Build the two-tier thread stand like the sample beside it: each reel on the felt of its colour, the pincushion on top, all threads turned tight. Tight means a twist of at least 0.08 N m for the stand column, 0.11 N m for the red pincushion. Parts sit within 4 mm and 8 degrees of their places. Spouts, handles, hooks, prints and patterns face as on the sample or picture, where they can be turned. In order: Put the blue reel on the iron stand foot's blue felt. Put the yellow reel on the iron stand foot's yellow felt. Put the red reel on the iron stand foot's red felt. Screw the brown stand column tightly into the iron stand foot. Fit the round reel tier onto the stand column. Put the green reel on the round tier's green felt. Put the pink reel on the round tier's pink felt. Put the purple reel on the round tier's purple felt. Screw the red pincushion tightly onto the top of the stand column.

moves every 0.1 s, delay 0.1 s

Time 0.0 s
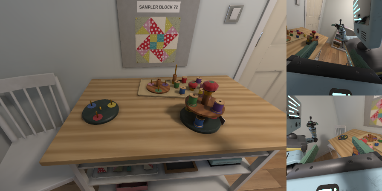C534 R585517297406507532533504594110e638577235 L448513275598507516517487402110e378580243

hold
R500498500 L500498500
R500493499e498497505 L500492499e495490494
R500486499e497492508 L500485499e492480490
R500480499e498486508 L500480499e492475490
R500475499501500500500e499481508 L500476499501500500500e494472494
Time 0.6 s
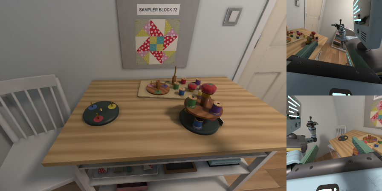C534 R585517297406507532533504594110e637579238 L447512276598508516517487402110e376579243

R500475500e500479507 L500475500e495472495
R500478500e499481504 L500478500e497476495
R500479500e499481504 L500479500e498476495
R501479500e499481503 L500479500e498476495
R501479500e499481503 L500479500e498477495
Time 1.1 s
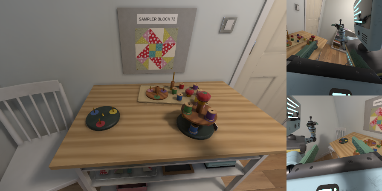C534 R584515300406506532532503595110e636578244 L447510278598508516517488402110e373575242

R500478500e499480503 L500478500e498476496
R500479500e499481503 L500479500e499477495
R500479500e499481503 L500479500e499476495
R500480500e498482502 L500481500e499478494
R500480501e498481502 L500481501e499477493
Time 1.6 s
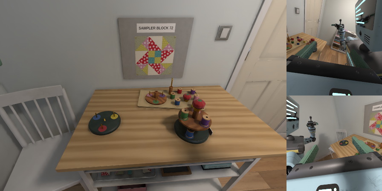C534 R583515303406506532532503595110e635581249 L446511282598508516517488402110e371575244

R500484501e497484501 L500483501e499479491
R499490501499500500500e496489501 L499489501499500500500e499484491
Re497496502 L499497502e499492493
R500500501
hold
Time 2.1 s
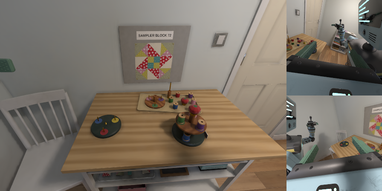C534 R582519307406507532532504594110e632583253 L445515286598507516517487402110e370576243

hold
hold
hold
B501498504
B503493513
B506487523
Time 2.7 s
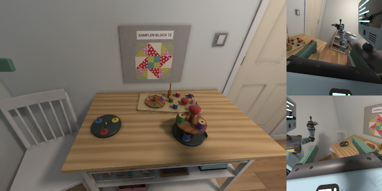C534 R582519307406507532533504594110e633583254 L445514286598507516517487402110e370575243

B508481533
B510477541
B513473548
B515470553
B516467559
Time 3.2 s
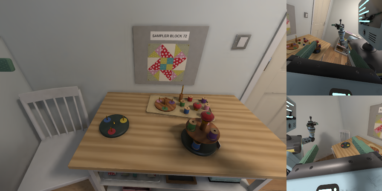C534 R582519307406507532533504594110e632583254 L445514286598507516517487402110e369575243

B516466562
B517465564
B517465563
B516466561
B515468558
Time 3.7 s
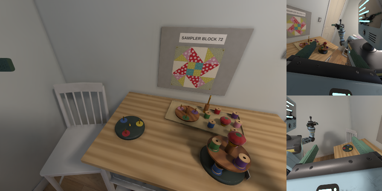C534 R582519307406507532532504594110e632583253 L445514286598508516517487402110e369575243

B514471554
B513474547
B510478539
B508482531
B505488522
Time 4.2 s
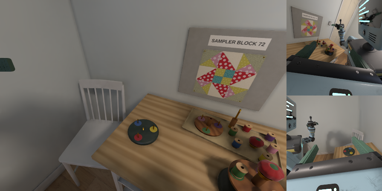C534 R582519307406507532532504595110e632583253 L445514286598508516517487402110e369575242

B503493513
hold
hold
hold
hold
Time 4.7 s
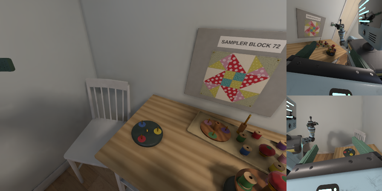C534 R582519307406507532532504594110e632583253 L445514286598508516517487402110e370575243

hold
R499508504500500498460
R496517508500499496460
R493527515500498495460
R491533522500497495460
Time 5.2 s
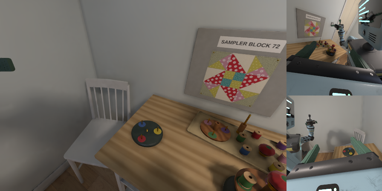C534 R582522309406509532532503595094e632584253 L445514286598508516517487402110e369575243

R489536530501497496468
R487535536502498496500
R486532541502500496500
R487528544
R488525547499503498500
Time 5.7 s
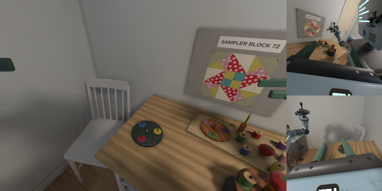C534 R575540325405516528528499596048e630586255 L445514286598508516517487402110e369575243

R490522550498506498500
R492519552496509498500
R494517554493512498500
R498515554489516497500
R503516553487519497500e497483521
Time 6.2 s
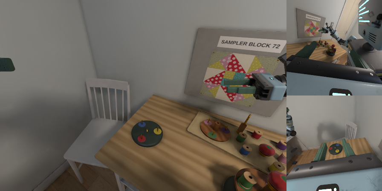C534 R570552349409521535536502593048e630578266 L445514286598508516517487402110e369575243

R508516546485521497500e497485517
R512517537483522497500
R517517527483523496500
R520519518483524496500
R522520510483523496500
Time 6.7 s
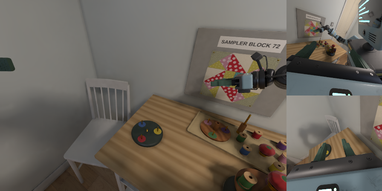C534 R573563374430542558570523568048e629569274 L445514285598508516517487402110e370575243

R524521503483523496500
R526523495484523495500
R527525488484522494500
R528527481484522494500
R529529475484522494500
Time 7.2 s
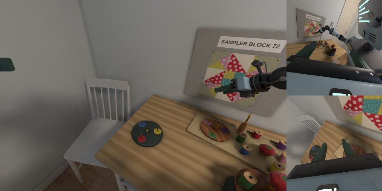C534 R585574375458564565591530529048e633561270 L445514285598508516517487402110e370575243

R530532468484521493500
R529533464485520493500
R526535460486519493500
R523535459487517493500
R520536460488515494500
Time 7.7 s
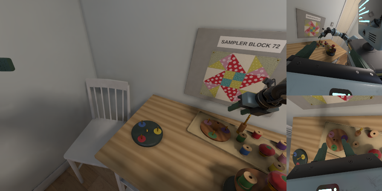C534 R601590360492584553597520483048e639549260 L445514285598508516517487402110e369575243

R517537461490513495500
R513534465491510495500
R510529471493507496500
R506523480495504497500
R504515487497503498500
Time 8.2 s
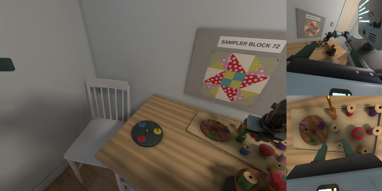C534 R610609339513592536591504458048e641538254 L445514285598508516517487402110e369575243

R501508493
R500502498499500500500
R500500500
hold
R500501501
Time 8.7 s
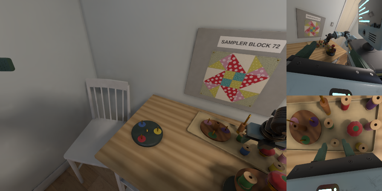C534 R612615334516593532589500455048e641538254 L445514285598508516517487402110e370575243

R500507502
R500515502500501500500
R500521502
R501523502
R500520501
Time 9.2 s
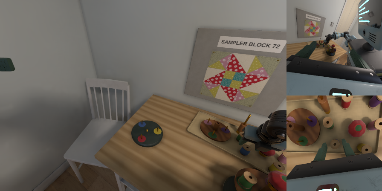C534 R612621335516594532589500454048e640542256 L445514285598508516517487402110e369575243

R500514500
R500507500
hold
hold
hold
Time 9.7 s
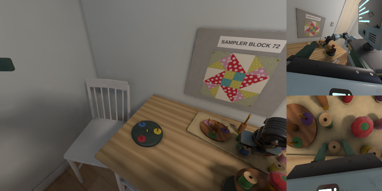C534 R612627335516593532589500454048e640546257 L445514285598508516517487402110e369575243

R500500500500500500478
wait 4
R500500500500500500493
hold
hold
R500491500
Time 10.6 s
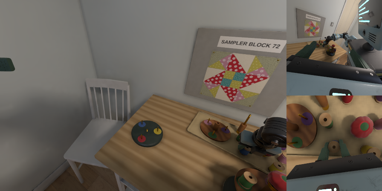C534 R612627335516593532589500454032e640546257 L445514285598508516517487402110e370575243

R498481500500499500500
R490471503500496500500
R480467507500494500500
R467469512500492500500
R458476515500491500500
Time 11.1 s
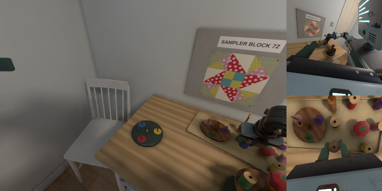C534 R606614337514593533592500460032e640544257 L445514285598508516517487402110e370575243

R457483516500491499500
R461489515500492500500e483540527
R471494511500494500500
R481497507500496500500
R491499502500498500500
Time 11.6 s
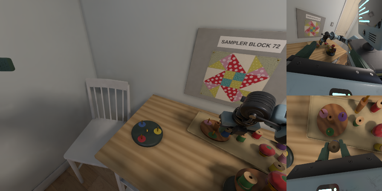C534 R587607344510594534596500473032e634564268 L445514285598508516517487402110e370575243

R497500501
R500500500
hold
hold
Re502492500
Re504486500
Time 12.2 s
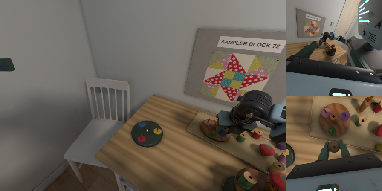C534 R584607345509594534597500475032e632566270 L445514285598508516517487402110e369575243

Re504484500
Re503486500
R500500500e502486501
Re502489500
Re502489500
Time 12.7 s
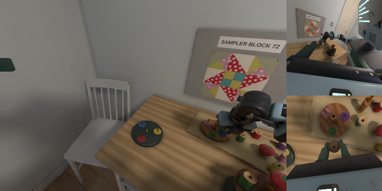C534 R584607345509593534597500475032e633559271 L445514286598508516517487402110e369575243

hold
Re501490501
hold
Re501491500
hold
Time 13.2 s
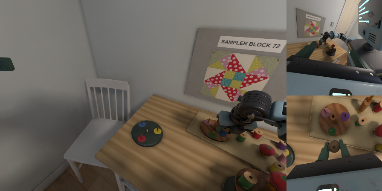C534 R585607345509593535597500475032e634554271 L445514285598508516517487402110e370575243

Re501491500
hold
Re501492500
R500501499500500500504e500491501
Re500490501
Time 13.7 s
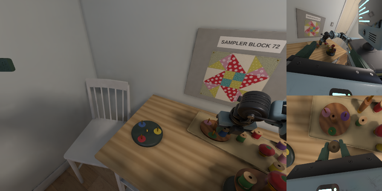C534 R584607345509593534597500475032e634550271 L445514286598508516517487402110e369575243

hold
hold
hold
hold
R492500503500499500500
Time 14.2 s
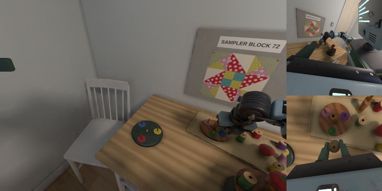C534 R584607345509593535597500475032e634547272 L445514286598508516517487402110e369575243

R482499507500497500500e492496515
R470499511500495500500
R461498514500493500500
R453499516500491500500
R449498517500489500500
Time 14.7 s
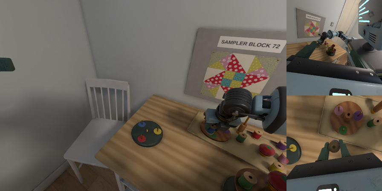C534 R570607350506593535599500483032e628546281 L445514286598508516517487402110e369575243

R447498518500488500500e468497535
R447499518500488501500e467496532
R447498518500488501500
R447498518500487500500
R447499518500487500500
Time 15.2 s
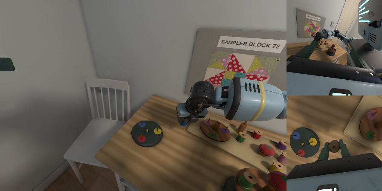C534 R544606358499594535600500503032e611545299 L445514285598508516517487402110e369575243

R448499518501487500500
R448500517501488501500e459500520
R447501517500488501500e456500518
R448503518500488500500e453502516
R449506517500489500500
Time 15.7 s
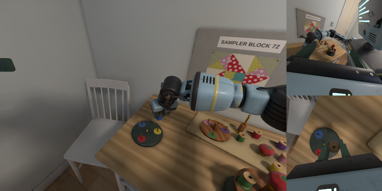C534 R512606369489594533596501529032e587546311 L445514286598508516517487402110e369575243

R455509515501491500500
R464511512501493501500
R477513508501495501500
R489513505501497500500
R496508502
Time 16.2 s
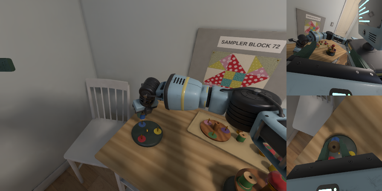C534 R493611375485594532591501541032e567550315 L445514286598508516517487402110e370575243

hold
R500500500
hold
hold
R501502501
R502505501
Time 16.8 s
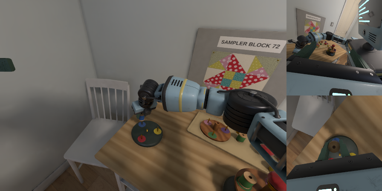C534 R492613375485593532591500542032e565552316 L445514286598508516517487402110e369575243

R501507501
R501509501
R500512500
R500514500
R500513500
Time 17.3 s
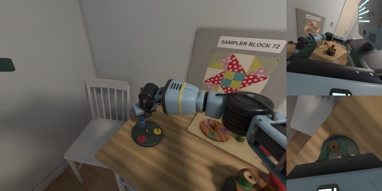C534 R493619376485593532591500542032e565554315 L445514286598508516517487402110e369575243

R500512500
R500510500
R500507500
R500503500
hold
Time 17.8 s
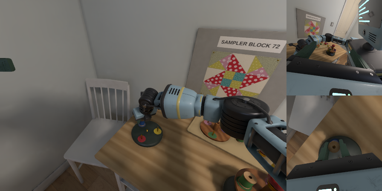C534 R493624376485593532591500542032e564557315 L445514286598508516517487402110e369575243

hold
R500500500500500500512
hold
hold
hold
hold
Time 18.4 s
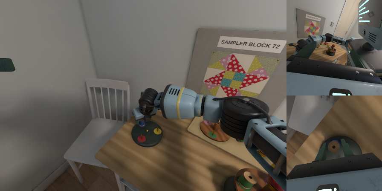C534 R493624376485593532591500542044e564557315 L445514286598508516517487402110e369575243

hold
R500491500500500500504
R502481499500501500500
R509470496500504500500
R518466492500506500500
R531468487500508500500
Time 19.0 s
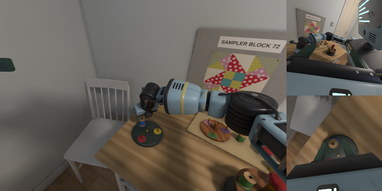C534 R495614374486593533592500539048e567553315 L445514286598507516517487402110e370575243

R543477481499510500500e543482493
R549485478499511500500
R551491477499511500500
R551495477499511500500
R552498477499512499500
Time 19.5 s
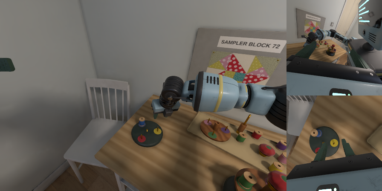C534 R519604364492593535598501521048e590545311 L445514286598507516517487402110e370575243

R552501477499513499500
R552502477499513500500
R552502477500513500500e538498472
R552502477500513500500
R551502477499513500500
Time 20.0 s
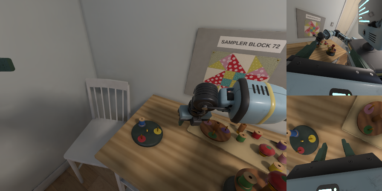C534 R548604352501593536600501497048e613545297 L445514286598507516517487402110e369575243

R552503477499513500500
R551503477499513500500
R551502477499513500500
R552502477499513499500
R552502477500513499500
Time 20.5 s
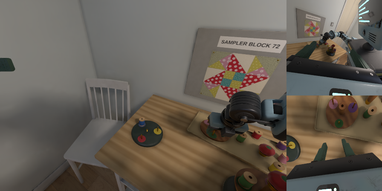C534 R576605339509594533596501472048e631546277 L445514286598507516517487402110e369575243

R551503477500513500500
R551503477499512500500
R551503477499512500500
R550505477500512500500e511502455
R550507477500511500500e508504456
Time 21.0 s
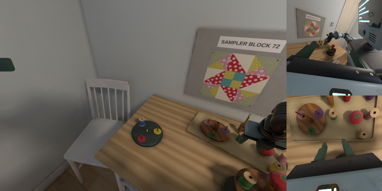C534 R604607327516594530587501451048e642547252 L445514285598507516517487402110e369575243

R549509477499510500500e505504459
R544512480500509500500e502502465
R536515484500507500500
R523515489499505499500
R512513495500503499500
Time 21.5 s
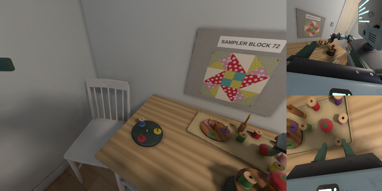C534 R626612317520594527578501438048e644548232 L445514285598508516517487402110e369575243

R505509498
R502503499500501500500
hold
hold
R499507501
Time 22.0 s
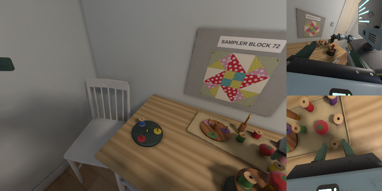C534 R630616315522594526576500435048e644548230 L445514285598508516517487402110e369575243

R499514501
R499519500
R500521500
R500518500
R500513499
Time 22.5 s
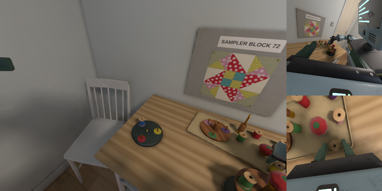C534 R629625316522594526576500435048e644547233 L445514285598508516517487402110e369575243

R500507499
hold
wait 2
R500499501500500500479
hold
R500500500
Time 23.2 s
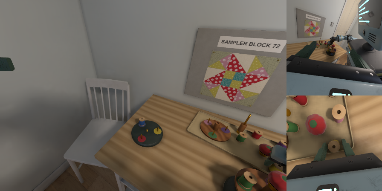C534 R629627315522594526576500435048e644547234 L445514285598508516517487402110e369575243

hold
hold
hold
hold
hold
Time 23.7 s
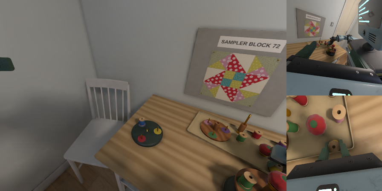C534 R629627315522594526576500435031e644547234 L445514285598508516517487402110e369575243

hold
R500500500500500500493
R500500500500500500504
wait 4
R499492501500499500500
R496483502500498500500e500504495
R485478506500496500500
R473478511500493500500
R462481517500491500500
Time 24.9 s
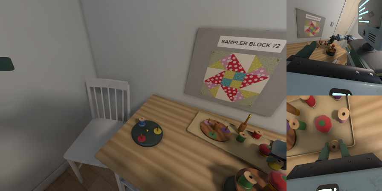C534 R625620317521594527579500439031e644548234 L445514285598508516517487402110e369575243

R455486520500489500500
R452491521500488500500
R451493521500488500500
R450495521500487500500
R450496521500486500500
